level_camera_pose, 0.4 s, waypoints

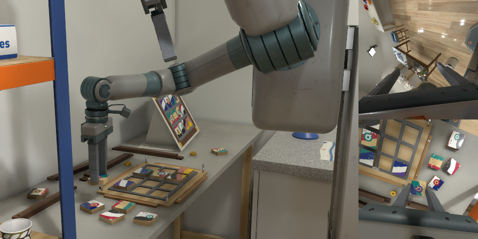R -237 463 1234, -1 100 0, -22 0 -98, 49. L -31 20 775, 23 64 -74, 20 71 67, 128. Base. Camera 539, 0 23 97, 100 -1 0
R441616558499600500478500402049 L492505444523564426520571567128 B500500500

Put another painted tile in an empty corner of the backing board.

R458616587500600500541500409039
